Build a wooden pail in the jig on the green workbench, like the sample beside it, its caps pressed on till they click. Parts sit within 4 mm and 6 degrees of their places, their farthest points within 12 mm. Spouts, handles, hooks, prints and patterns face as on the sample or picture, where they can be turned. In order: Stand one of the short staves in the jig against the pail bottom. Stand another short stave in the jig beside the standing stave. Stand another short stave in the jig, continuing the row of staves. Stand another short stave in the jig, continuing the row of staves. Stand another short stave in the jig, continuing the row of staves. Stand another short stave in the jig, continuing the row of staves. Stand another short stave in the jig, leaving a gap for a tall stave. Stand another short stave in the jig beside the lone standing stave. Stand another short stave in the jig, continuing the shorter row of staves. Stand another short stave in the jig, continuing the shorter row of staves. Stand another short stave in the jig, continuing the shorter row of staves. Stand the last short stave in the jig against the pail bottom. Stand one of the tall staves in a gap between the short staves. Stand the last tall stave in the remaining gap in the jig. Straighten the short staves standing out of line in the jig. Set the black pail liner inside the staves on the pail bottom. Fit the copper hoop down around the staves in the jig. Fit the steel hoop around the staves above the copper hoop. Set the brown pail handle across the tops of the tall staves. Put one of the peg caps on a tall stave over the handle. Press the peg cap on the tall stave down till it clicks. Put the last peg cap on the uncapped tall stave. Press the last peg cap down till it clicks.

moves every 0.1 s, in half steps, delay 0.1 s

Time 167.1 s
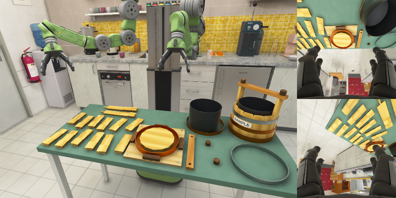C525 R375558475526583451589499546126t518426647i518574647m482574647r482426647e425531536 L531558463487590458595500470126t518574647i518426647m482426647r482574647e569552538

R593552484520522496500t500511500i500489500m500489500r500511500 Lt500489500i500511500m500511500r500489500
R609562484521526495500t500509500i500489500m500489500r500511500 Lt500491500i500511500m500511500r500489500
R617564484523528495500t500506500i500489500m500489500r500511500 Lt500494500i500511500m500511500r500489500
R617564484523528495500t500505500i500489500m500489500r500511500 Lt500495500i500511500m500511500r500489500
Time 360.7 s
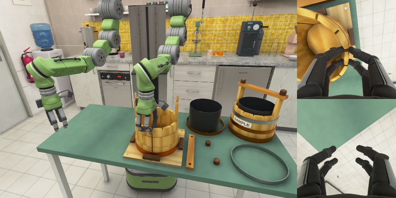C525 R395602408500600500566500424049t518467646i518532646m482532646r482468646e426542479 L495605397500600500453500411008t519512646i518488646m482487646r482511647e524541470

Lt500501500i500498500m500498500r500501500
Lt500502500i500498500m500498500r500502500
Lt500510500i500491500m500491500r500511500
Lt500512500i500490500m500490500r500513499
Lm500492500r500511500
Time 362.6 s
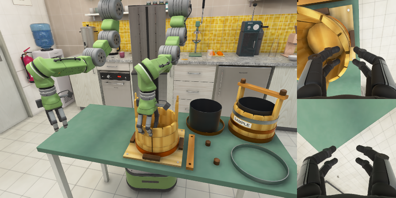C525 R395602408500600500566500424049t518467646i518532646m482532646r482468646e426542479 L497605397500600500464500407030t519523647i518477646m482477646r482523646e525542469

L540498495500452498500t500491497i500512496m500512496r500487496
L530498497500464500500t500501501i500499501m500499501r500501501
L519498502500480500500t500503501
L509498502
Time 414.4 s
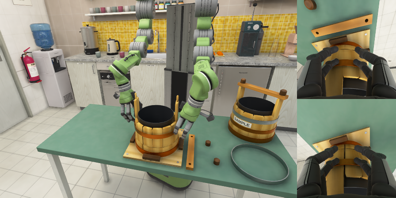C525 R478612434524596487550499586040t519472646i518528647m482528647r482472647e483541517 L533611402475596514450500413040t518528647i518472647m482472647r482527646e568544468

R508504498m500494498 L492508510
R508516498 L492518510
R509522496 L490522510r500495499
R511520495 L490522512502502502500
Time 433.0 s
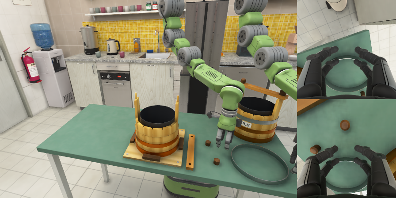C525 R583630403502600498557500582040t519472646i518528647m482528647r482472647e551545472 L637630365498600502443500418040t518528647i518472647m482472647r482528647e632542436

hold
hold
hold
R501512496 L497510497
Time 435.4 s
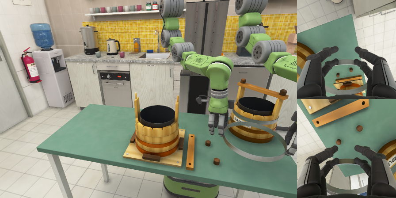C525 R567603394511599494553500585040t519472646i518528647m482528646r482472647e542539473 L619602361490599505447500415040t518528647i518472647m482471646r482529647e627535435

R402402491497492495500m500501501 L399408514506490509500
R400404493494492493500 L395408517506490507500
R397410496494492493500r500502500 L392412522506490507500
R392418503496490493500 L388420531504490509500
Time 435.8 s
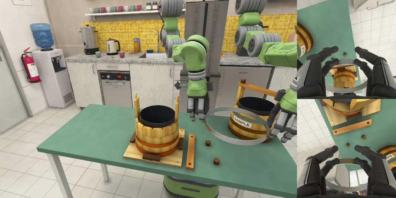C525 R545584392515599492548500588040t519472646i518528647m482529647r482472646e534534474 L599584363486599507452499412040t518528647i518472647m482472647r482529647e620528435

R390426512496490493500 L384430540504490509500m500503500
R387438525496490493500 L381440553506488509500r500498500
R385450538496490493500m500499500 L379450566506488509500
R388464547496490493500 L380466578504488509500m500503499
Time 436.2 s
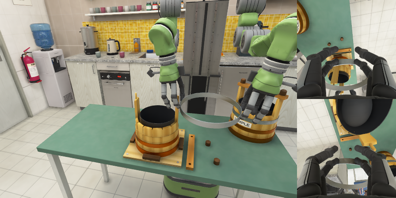C525 R520571396520598492541499591040t519472646i518528647m482529647r482472647e524528475 L577571370481598508458499409040t518528647i518472647m482472647r482529647e612524437

R389476555497490495500m500499499 L382478586504488509500
R393486561497490495500 L385486591504486509500
R397494564496490493500r500502500 L387494592504486507500r500498499
R401498563496490493500 L391496592504488507500m500504499
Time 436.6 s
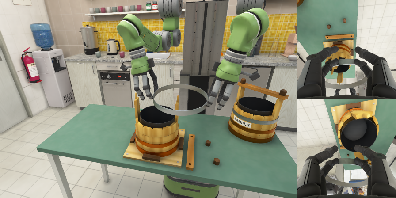C525 R495567407524597492534499594040t519472646i518528647m482528646r482471647e515525479 L554567386477597507466499406040t518528647i518472647m482471647r482528647e604528446

R408498557497490495500 L396496586504490509500r500498499
R430498544497492497500 L417496570504490507500
R458498532499494496500r500504499 L442496552503492505500
R487498515m500501501 L468494530
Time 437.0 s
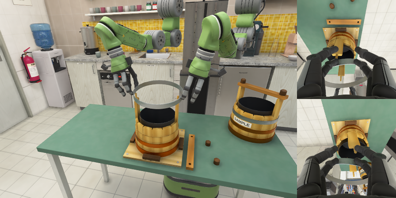C525 R476567418528596492528500596040t519472646i518528647m482527646r482470647e507524483 L536568401474596507472499404040t518528647i518472647m482471646r482528646e598533453

Rr500505499
R514496499 Lm500505500
Rr500505499
L493492508501498504500r500499500
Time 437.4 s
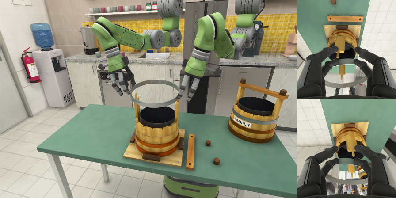C525 R474567420528596493527499596040t519472646i518528647m482528646r482471647e505523483 L534568403473596507473500404040t518528647i518472647m482471647r482528646e597534455

Rr500505499
Lm500506499 B499500500
Rr500505499 B492499501
Rr500505499 B482497503
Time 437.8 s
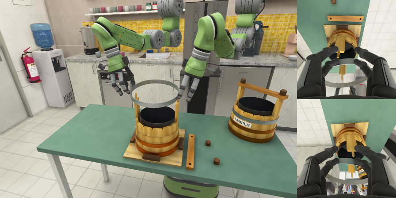C525 R474567420528596493527499596040t519472646i518528647m482528646r482472647e505523483 L534568403473596507472500404040t518528647i518472647m482472647r482528647e597534455

B478496504
Rm500501501 B484497503
hold
L491496498
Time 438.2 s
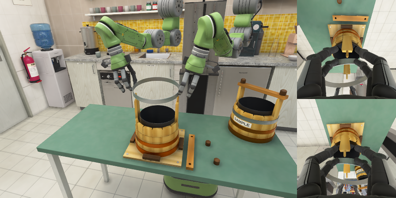C525 R475566428528596493526500596040t519472646i518528647m482528647r482473646e506523490 L536567412473596506473499404040t518528647i518472647m482472647r482528647e598534463

hold
hold
hold
hold
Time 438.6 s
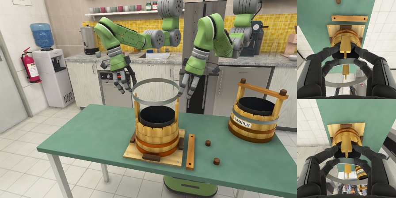C525 R475568425528596494526499596040t519472646i518528647m482528647r482473646e506523489 L535569408473596508473500404040t518528647i518472647m482472647r482528647e598534462

Rr500503499
Rr500503500
hold
hold
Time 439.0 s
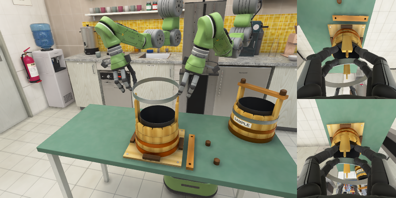C525 R475567427528596493526500596040t519472646i518528647m482528647r482473646e506523490 L536567411473596507473499404040t518528647i518472647m482472647r482528647e598534462

R514500491m500501500 L491494498
hold
R514496499r500503499 Lm500506499
Rr500503499 Lr500498500
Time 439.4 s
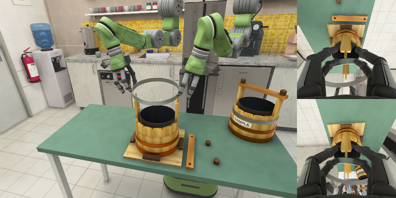C525 R475567426528596493527499596040t519472646i518528647m482528647r482472647e506523490 L535568409473596507473500404040t518528647i518472647m482472647r482528647e598534462

hold
hold
Rm500501500
hold
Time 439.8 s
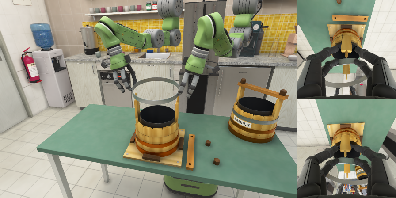C525 R475567427528596493527499596040t519472646i518528647m482528647r482472647e506523490 L535568410473596507473499404040t518528647i518472647m482472647r482528647e598534462

hold
hold
hold
hold
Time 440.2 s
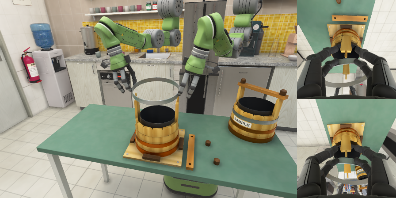C525 R475567426528596493527499596040t519472646i518528647m482528646r482472646e506523490 L535568410473596507474500404040t518528647i518472647m482472647r482528647e598534462

R516510500494498499500 L496504509495498505500m500507498
R519528502487498499500 L498522509491498506500
R519550502485498499500 L498544509489498505500r500498499
R516564500485498499500 L495556507489498505500
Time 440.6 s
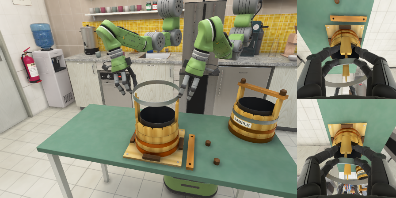C525 R476571426527596488527504596040t519472646i518528647m482528646r482472646e507526491 L536572410472596503474495404040t518528647i518472647m482472646r482528647e600537464

R515572501485498499500 L493564508489498505500
R515572501488498501500 L493564508489500505500
R515572501492498500500 L493564506
R514568499 L493562506
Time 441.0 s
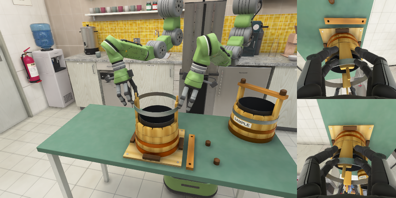C525 R476586427526595481526512596040t519472646i518528647m482528646r482472646e509538496 L536586410471596495473487404040t518528647i518472647m482472646r482528646e603545470

R514554499r500503500 L493548504
R514538499 L495532503m500507499r500497500
R514520499 L493514504
hold
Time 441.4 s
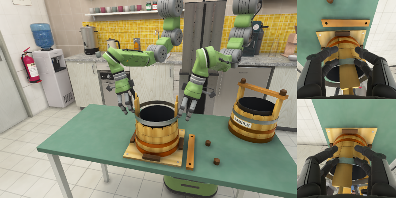C525 R476596427526594481526512596040t519472646i518528647m482529646r482472646e510544497 L536596410471596495474487404040t518528647i518472647m482472646r482528646e604549471

hold
Rm500500501 Lr500497500
R514500499 L493494504
R512506499m500499501 L493500504
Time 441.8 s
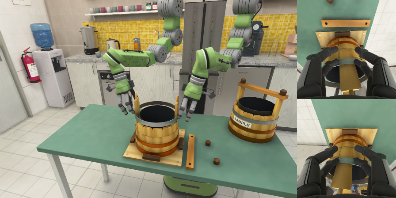C525 R476596427526595480526513596040t519472646i518528647m482529647r482472647e510544497 L536596410471596495474487404040t518528647i518472647m482472646r482528647e604549471

R512510497 L491504504m500507499
R512510497 L491504504
R512508497 L491502504
R514510499 L493504504
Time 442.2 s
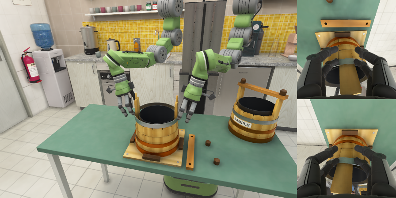C525 R476598427526595481526512596040t519472646i518528647m482528647r482472647e510545497 L536598410471596495474487404040t518528647i518472647m482472647r482528647e604550472

R514514499m500499500 L493508504
R516518499 L491512504
R518520498m500500499 L489514505
R518520498 L487514505
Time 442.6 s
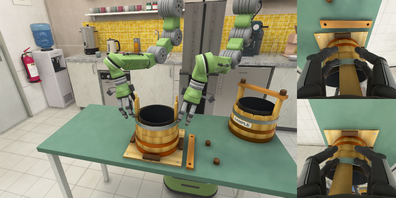C525 R476602427526595481526512596040t519472646i518528647m482528647r482472647e510546497 L536601410471596495474487404040t518528647i518472647m482472647r482528647e604550472

R520522498r500503500 L485514505
R520522498 L485514505
R520522500m500499500 L485514507
R520524500 L487516507
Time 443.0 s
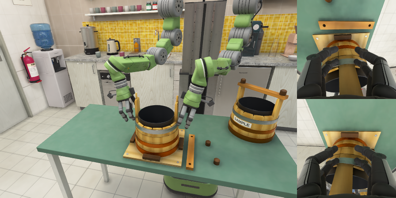C525 R476606426526595480526513596040t519472646i518528647m482528646r482472647e511547497 L536606410471596495474487404040t518528647i518472647m482472647r482529647e604551472

R520524498r500503500 L485514505m500506499r500496500
R520522498m500500501 L487512505
R520520498 L487508505
R520516498 L487508505
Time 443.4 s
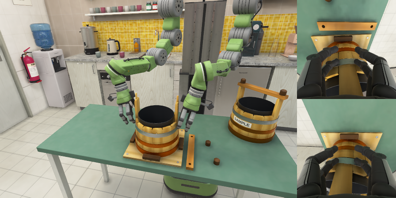C525 R476609427526595480527513596040t519472646i518528647m482529646r482472647e511548497 L536609410471596495474487404040t518528647i518472647m482472646r482529647e605552472

R520514498m500499501 L487508505m500505500r500495499
Rr500504500
hold
R520508498 L485498505
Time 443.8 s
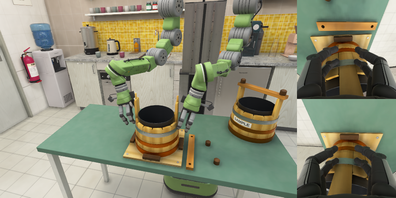C525 R476610426526594480526513596040t519472646i518528647m482528646r482471647e510549497 L536610410470595495474487404040t518528647i518472647m482473646r482529647e605552472

R520502500m500499501 L487494505m500503501
R516500500 L489492505
R513500501 L493492504
R505500503r500505499 L502492502r500495499
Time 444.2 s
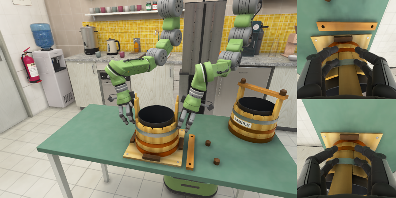C525 R476610426526595480526513596040t519472646i518528647m482528647r482471647e510549497 L536610410471596495474487404040t518528647i518472647m482473647r482528647e605552472

R497498505 L510490500m500503500
R493486508 L514480499
R493464506r500501500 L512464499m500499500r500501500
R497432503r500497500 L508434500m500497500r500504501
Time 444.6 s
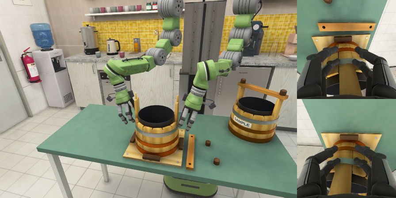C525 R474608427527594480526513596040t519472646i518528647m482528647r482476646e510548497 L538607410470595495474487404040t518528647i518472647m482475647r482524646e606552472

R498410502m500500499 L506412501
R500416502 L504416501
R502436502 L502436502
R502466502m500501500 L502466502
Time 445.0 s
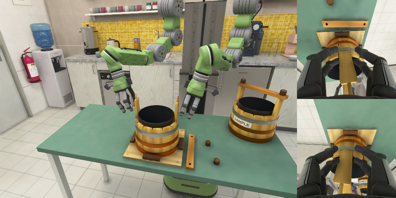C525 R474592427527594480526513596040t519472646i518528647m482527646r482473646e509543497 L538591410470595495474486404040t518528647i518472647m482473647r482527647e605549472

L500488502
hold
hold
hold
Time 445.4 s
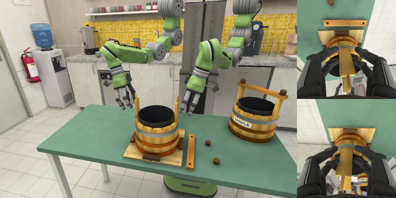C525 R473590427527594480526513596040t519472646i518528647m482528646r482472646e509541496 L538588410470595495474487404040t518528647i518472647m482472647r482527647e605548471

hold
R505498503 L505500503
R505498505 L507500503
R505500503
hold
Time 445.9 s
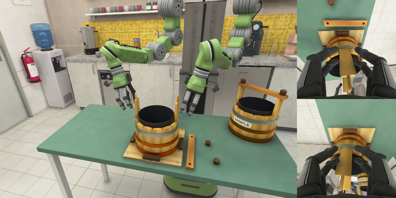C525 R474590427527594480526513596040t519472646i518528647m482528646r482472646e509541496 L538588410470595495474487404040t518528647i518472647m482472647r482527647e605548471

L502500502
hold
R498490502 L506490501t500503500i500497500m500497500r500504500
R493476506 L516472499500498500500
R491468506 L526466490502494500500r500503500
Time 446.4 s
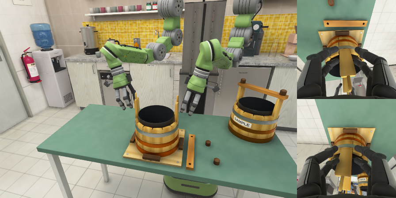C525 R474589427527594480526513596040t519472646i518528647m482528646r482472646e509541496 L539588410470595495474487404041t518528647i518472647m482472647r482528647e605548471

R491470506 L535476480503486497500
R493478504 L546494465509472496500
L561508450513458493500
L573520439517446492500
